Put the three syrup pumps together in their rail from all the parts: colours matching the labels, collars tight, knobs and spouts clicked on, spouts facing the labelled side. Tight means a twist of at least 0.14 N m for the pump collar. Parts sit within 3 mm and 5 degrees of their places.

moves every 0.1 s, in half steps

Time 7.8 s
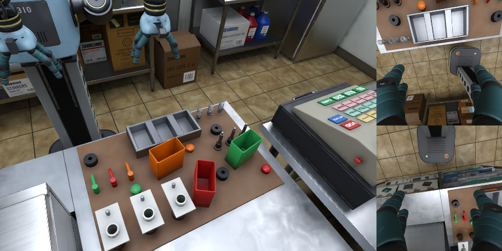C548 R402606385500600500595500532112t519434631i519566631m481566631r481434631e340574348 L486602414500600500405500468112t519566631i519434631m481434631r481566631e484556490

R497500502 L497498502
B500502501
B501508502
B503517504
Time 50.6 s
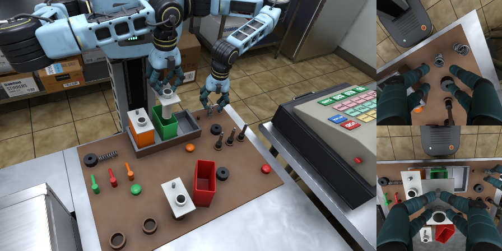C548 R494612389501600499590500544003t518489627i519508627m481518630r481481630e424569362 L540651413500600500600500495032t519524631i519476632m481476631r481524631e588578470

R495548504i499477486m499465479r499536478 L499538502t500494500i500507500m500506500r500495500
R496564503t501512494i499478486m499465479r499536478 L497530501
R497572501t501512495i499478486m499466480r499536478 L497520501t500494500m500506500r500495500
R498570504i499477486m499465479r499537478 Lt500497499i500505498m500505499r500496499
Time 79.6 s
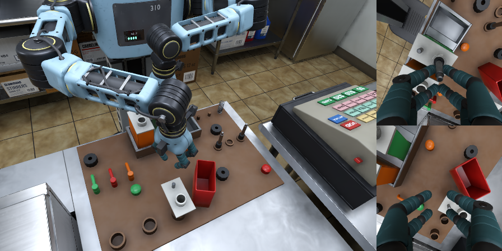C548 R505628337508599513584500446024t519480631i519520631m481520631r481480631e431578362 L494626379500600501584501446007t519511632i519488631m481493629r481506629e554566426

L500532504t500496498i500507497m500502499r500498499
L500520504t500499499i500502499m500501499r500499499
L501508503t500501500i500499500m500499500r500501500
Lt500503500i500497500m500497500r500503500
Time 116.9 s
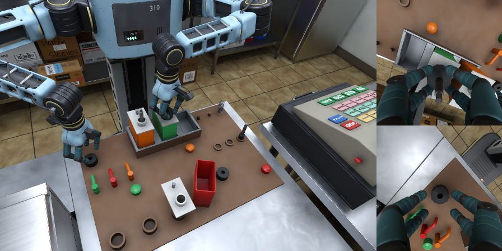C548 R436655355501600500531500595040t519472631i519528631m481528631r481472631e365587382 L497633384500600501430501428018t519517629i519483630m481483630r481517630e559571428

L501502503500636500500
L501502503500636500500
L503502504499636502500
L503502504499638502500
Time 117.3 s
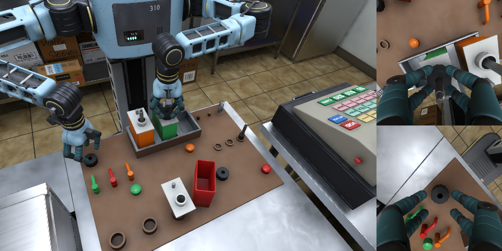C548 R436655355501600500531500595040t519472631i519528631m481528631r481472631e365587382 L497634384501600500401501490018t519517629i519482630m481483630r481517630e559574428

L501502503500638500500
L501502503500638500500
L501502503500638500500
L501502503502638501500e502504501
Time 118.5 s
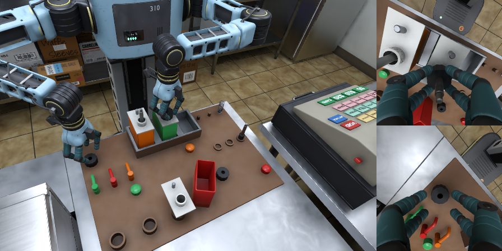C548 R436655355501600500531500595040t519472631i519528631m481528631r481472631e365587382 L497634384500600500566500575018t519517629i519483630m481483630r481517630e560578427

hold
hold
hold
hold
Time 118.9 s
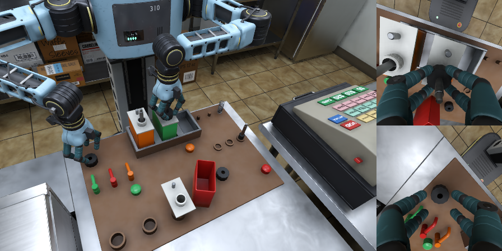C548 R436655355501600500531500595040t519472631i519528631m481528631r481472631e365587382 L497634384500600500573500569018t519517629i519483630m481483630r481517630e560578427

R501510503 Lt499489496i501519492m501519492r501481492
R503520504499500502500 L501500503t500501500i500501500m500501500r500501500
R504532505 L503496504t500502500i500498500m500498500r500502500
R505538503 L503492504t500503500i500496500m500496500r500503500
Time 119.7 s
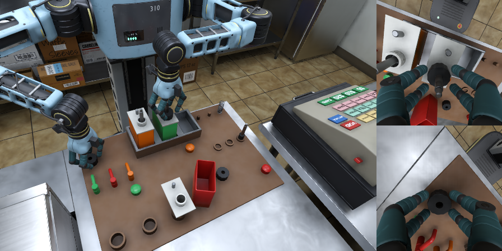C548 R437666356500600500531500595031t519476630i519523631m481523631r481476630e367589380 L497632384500600500566500575039t519528631i519472631m481473631r481527631e560577427

R501512503t500504500i500495500m500496500r500504500 L501498503500408500500
Ri500502501m500503501r500497501 L501498503500384500500t499500500
Rt500504499i500490497m500490497r500510497 L501500503498372499500e499484502
Rt500515494i500473488m500473488r500527488 L502500501498366499500
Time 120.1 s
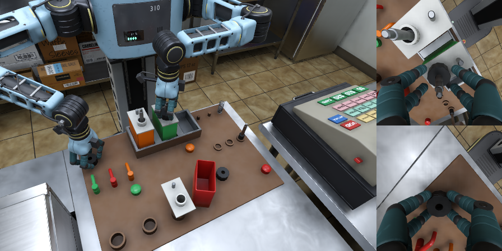C548 R437667356500600500531500595022t519480630i519519630m481519630r481480630e367590380 L497632384501600500504500600040t518528631i519472631m481472631r481528631e560576427

Rt500522490i500464480m500465481r500536481 L501498503498366499500
Rt499522490i500465480m500466481r500536480 L501498503500366500500
R501496503 L501498503500366500500
R501492503i500465479m500467480r500536479 L501498503497366501500
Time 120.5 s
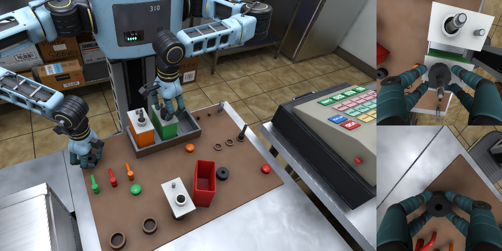C548 R437667355500600500531500595019t519482629i519517630m481517629r481482629e367590380 L497632383501600501431500573040t518528631i519472631m481472631r481528631e559574428

R501482503t499522490m500466480 L501500503497364501500
R501470503 L500500504498364499500
R501464503 L501500503500364500500
R499464502 L501498503500366500500
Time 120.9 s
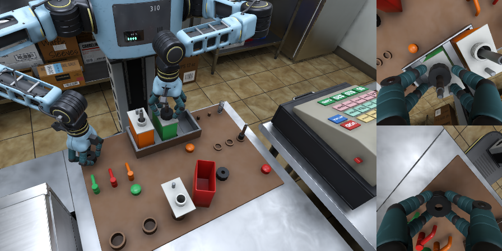C548 R437662356500600500531500595019t519482629i519517630m481517629r481482629e367589381 L497632384500600500400500500040t518528631i519472631m481472631r481528631e559572428

R499476502 L501498503500366500500e496484500
L501498503498366499500
R501494503 L501500503498366499500
L501500503498366499500
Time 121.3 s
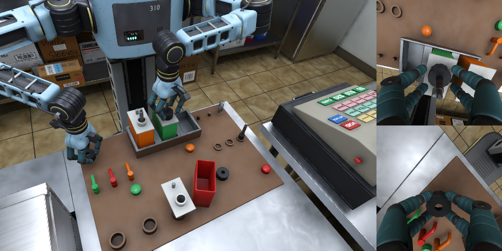C548 R436660355500600500531500595019t519482629i519517630m481517629r481482629e366588381 L497632383501600500431501428040t518528631i519472631m481472631r481528631e559570428

L501498503500366500500
L501498503500366500500
L501498503500364500500
L500500504498364499500e495476504
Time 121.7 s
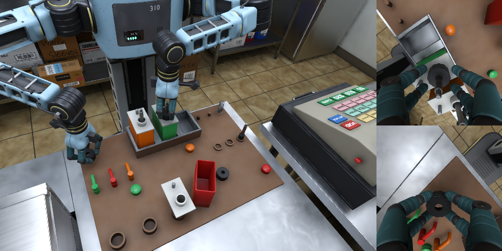C548 R436660355500600500531500595019t519482629i519517630m481517629r481482629e366588381 L497632384500600500504500400040t518528631i519472631m481472631r481528631e558567428

L500500504498366499500
L501500503500366500500
L501498503500366500500
L501498503500364500500
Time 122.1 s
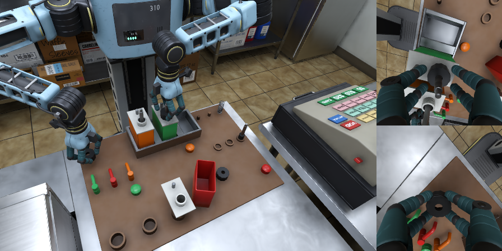C548 R436660356500600500531500595019t519482629i519517630m481517629r481482629e366588381 L497632384501600500575500434040t518528631i519472631m481472631r481528631e557564429

L501498503500366500500
L501500503500368500500t500494500i500506500m500506500r500494500
L501504503498382499500t500497499i500505499m500505499r500495499
L501508503498400499500t500488497i500519495m500518495r500482495
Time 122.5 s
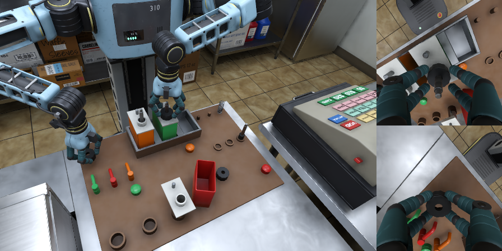C548 R436660356500600500531500595019t519482629i519517630m481517629r481482629e366588381 L497632384501600500600499503031t518524631i519476631m481477631r481523631e556560429

L501512503499436502500t500495500i500505500m500505500r500495500
L501512503499468502500i500497501m500499501r500501501
L503510504t500495498i500510497m500509497r500489497
L501508503500498500500t500484493i500527488m500526488r500473488
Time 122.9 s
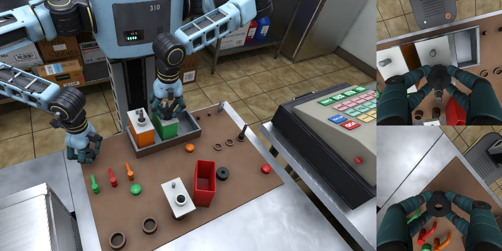C548 R436660356500600500531500595019t519482629i519517630m481517629r481482629e366588381 L497633384500600500597500524022t518519630i519481630m481481630r481519630e556560429

Ri500465478m500467481r500536478 L501506503t500476488i500539477m500538477r500462477
L501504503500506500500r500464478
L501504503500530500500i500536479m500536479
L503504504500558500500i500535479r500465479
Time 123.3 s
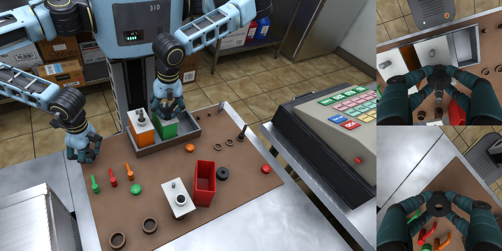C548 R436660356500600500531500595018t519482629i519517630m481517629r481482629e366588381 L497634384500600500598500520018t519517629i519483629m481483629r481517629e556560429

L503504504500590500500m500535479
L503506504500612500500
L503506504501626498500
L501506503501630498500
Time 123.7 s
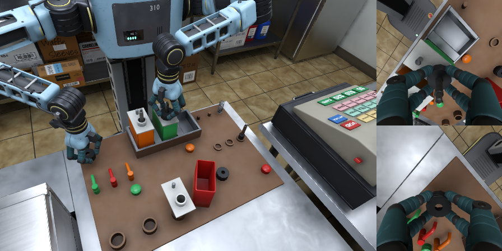C548 R436660356500600500531500595018t519482629i519517630m481517629r481482629e366588381 L497634384500600500588499453018t519517629i519483629m481483629r481517629e557563429

L501504503503630499500e503518495
L503504504502632501500
L503504504500632500500
L501504503500632500500
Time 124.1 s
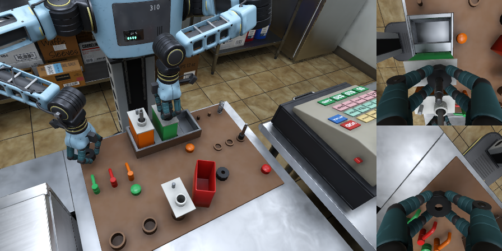C548 R436660356500600500531500595018t519482629i519517630m481517629r481482629e366588381 L497634384500600500531500405018t519517629i519483629m481483629r481517629e558566429

L501504503500632500500
L501504503500630500500
L501504503500616500500
L503504504501598498500
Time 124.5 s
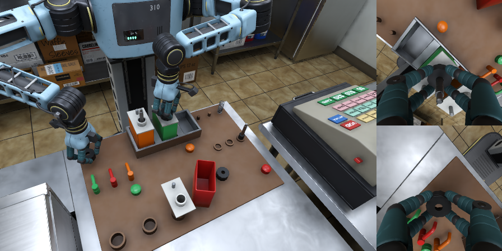C548 R436660356500600500531500595018t519482629i519517630m481517629r481482629e366588381 L497634384500600500461500408017t520516629i519484629m481486629r481516629e559569428

L504506502501566498500
Lm501529482
Lt496482492i501534480m501527484r501467481
Lt496484492i501532482m501526485r501468482
Lt496485493i501530483m501524486r501469483
Lt496486493i501529484m501523487r501470484
Lt496487494i501528485m501522488r501471485
Li502528486m502522489r502472486
R504500500 Li502529485m502521489r502472486
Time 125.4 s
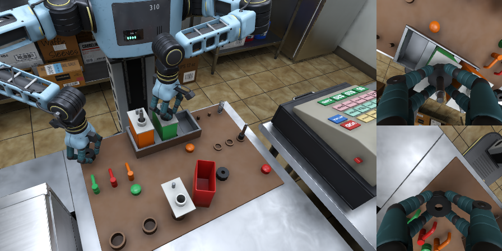C548 R436660356500600500531500595018t519482629i519517630m481517629r481482629e366588381 L497634384500600501445501417015t522514628i519483629m481488628r481517629e559570428

Ri501465478m501467482 Li502529485m502521489r502472485
R504500500 Li502528485m502521489r502472485
Lt496488495i502528486m502520490r502472486
Li502528486m502520490r502472486
R502498501 Li502528486m503520490r502472486
Li503528486m503520490r503473486
Lt498494497i501515494m501510495r501486494
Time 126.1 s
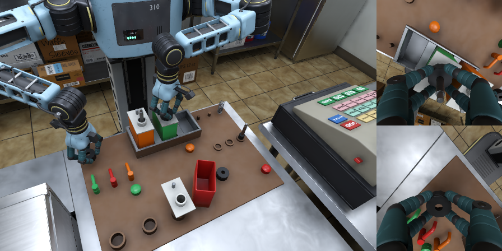C548 R437660355500600500531500595018t519482629i519517630m481517630r481482629e367588380 L497634384500600501445501417015t522515628i519483629m481488628r481517629e559570428

L504504500t500499500i500499500m500499500r500499500
R502488501 Lt500502500i500498500m500498500r500502500
R504466502 Lt499504500i500496500m500496500r500503500
R507436504500496500500 L504504502t499510501i500493500m500490501r500507500
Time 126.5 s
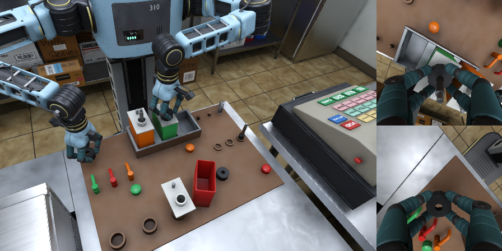C548 R437656355500600500531500595018t519482629i519517630m481517630r481482629e366588381 L497634384501600501444501417022t522517628i519480629m481485628r481521629e559570428

R516408508500488500500i501465478m501467482 Lt498512502i500491501m500486502r500509501
R529388513500478500500i501465477m501467482r501537477 L505490503t497511502i500490501m500484503r500507501
R544380519502474501500e527472474 L503466504499500502500t497505501i500495501r500503501e501496503
R560384524502470501500e545468460 L505444503497484501500t498502501i500498501m500496501r500502501e500470509
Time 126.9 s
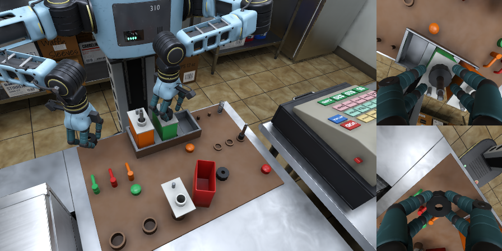C548 R442638357500600500519500598018t519482629i519517629m481517630r481482629e368584379 L497631384500600501443501418042t519529630i519471630m481470631r481528631e559570428

R576394531500470500500 L512434499498460499500m500500501e500458513
R590406535501470498500 L525434495500438500500t500501500i500499500r500502500
R603418540501470498500 L536444492500424500500
R611430542501470498500 L548462489500418500500r500501500
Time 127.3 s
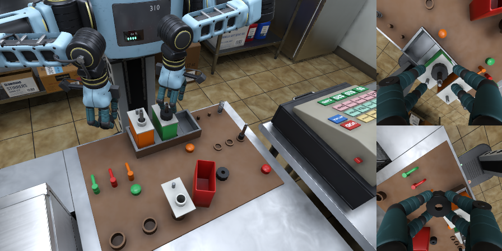C548 R458622363501600500501500600018t519482629i519517629m481517630r481482629e380578370 L502620382500600500476500403044t519530631i519470631m481470631r481530631e560563431

R616440545501470498500 L559480486500416500500
R616448545501472498500e617464462 L563498483500416500500
R611456542501472498500 L563510483500416500500
R593472537501478498500 L562522485500416500500
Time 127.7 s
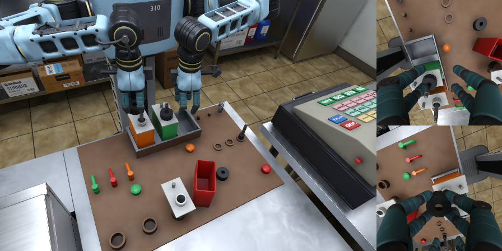C548 R477613369501600501484500599018t519482629i519517629m481517630r481482629e400573363 L512620379500600500527500404044t519530631i519470631m481471631r481530631e564562435

R568494529499484497500 L559528486498416499500
R540506519499490497500 L555536486499416497500
R518508509 L549542487499416497500
L545548487500416500500
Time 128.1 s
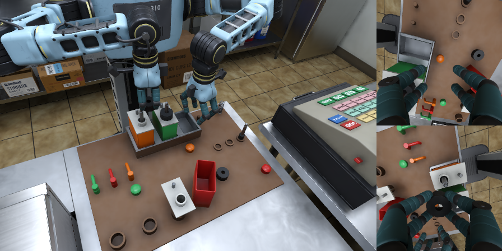C548 R484614372501600500479500598018t519482629i519517629m481517630r481482629e409572361 L522627376500600500570500429044t519530631i519470631m481471631r481530631e567563437

L540552489500416500500
L534556491498416499500
L528560494498416499500e502514496
Ri501465477m501467482r501537477 L522564496498416499500
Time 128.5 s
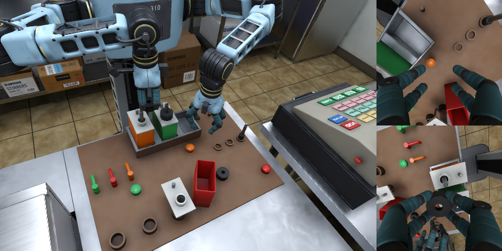C548 R484614372502600500479500598018t519482629i519517629m481517630r481482629e409572361 L527636374500600500594500466044t519530631i519470631m481471631r481530631e568566437

Ri501465477m501467482r501537477 L520564497498416499500
Ri501464477m501467482r501537477 L514566498500416500500
Ri501464477m501467482r501537477 L509566500500416500500
Ri501465477m501467482r501537477 L506564501500424500500
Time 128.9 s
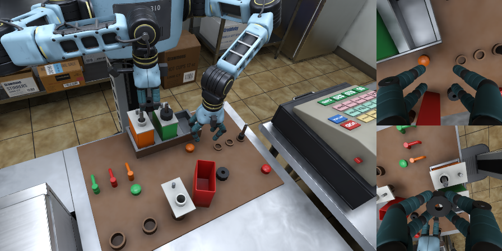C548 R484614372502600500479500598018t519482629i519517629m481517630r481482629e409572361 L530649374500600501598500522044t519530631i519470631m481471631r481530631e568570436

Ri501465477m501467482r501537477 L504560502498436499500
Ri501464477m501467482r501537477 L501546503498456499500
Ri501464477m501467482r501537477 L501526503498476499500
Ri501464477m501467482r501537477
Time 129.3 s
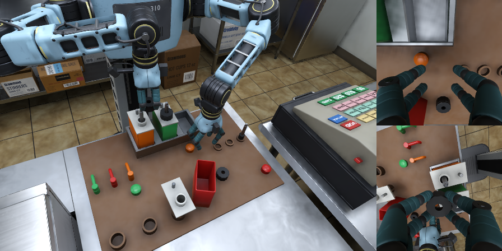C548 R484614372502600500479500598018t519482629i519517629m481517630r481482629e409572361 L531656373501600500589499545044t519530631i519470631m481471631r481530631e568573434

Ri501465477m501467482r501537477
Ri501464477m501467482r501537477
Ri501464477m501467482r501537477
Ri501464477m501467482r501537477
Ri501464477m501467482r501537477
R498500504i501464477m501467482r501537477
Ri501464477m501467482r501537477 L497500501
Ri501464477m501467482r501537477
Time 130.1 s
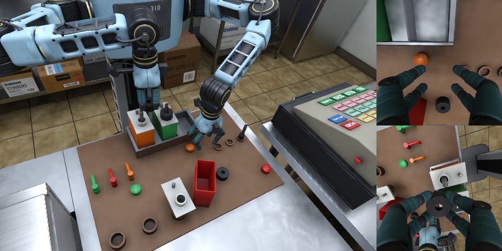C548 R484614372502600500479500598018t519482629i519517629m481517630r481482629e409572361 L531656373501600500589499546044t519530631i519470631m481471631r481530631e568573435

Ri501464477m502467482r501537477
Rt499521490i501464477m502467482r501537477 L499498502
Ri501464477m502467482r501537477
Ri501464477m502467482r501537477
R496500503i501464477m502467482r501537477
R488502505i501464477m502467482r501537477
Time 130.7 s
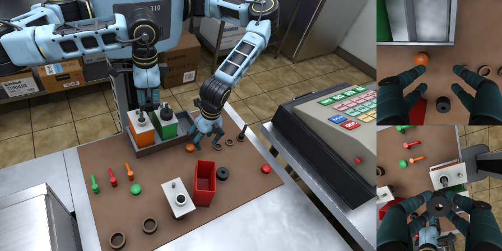C548 R484614372502600500479500598018t519482629i519517629m481517630r481482629e408572361 L531656373501600500589499546044t519530631i519470631m481471631r481530631e567573434

R480506508i501464477m502467482r501537477
R474510511i501464477m502467482r501537477
R470512514501500498500i501464477m502467482r501537477
R474510511i501464477m502467482r501537477
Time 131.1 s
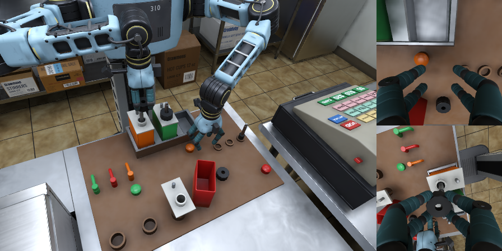C548 R480616374503600501479500598018t519482629i519517629m481517630r481482629e404573362 L531656373501600500589499546044t519530631i519470631m481471631r481530631e567573434

R479508510i502464477m502467482r501537477
R487514507i502464477m502467482r502537477
R494524503i502464477m502467482r502537476
R498528504i502464477m502467482r502537476
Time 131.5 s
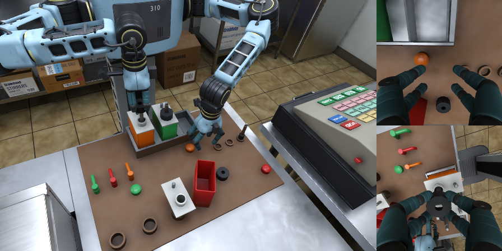C548 R477619375503600501479500598018t519482629i519517629m481517630r481482629e401575362 L531656373501600500589499546044t519530631i519470631m481471631r481530631e567573434

R501528503i502464477m502467482r502537476
R501522503i502464477m502467482r502537477
R499520502500498500500i502464477m502467482r502537477
R499516502500484500500i502464477m502467482r502537477
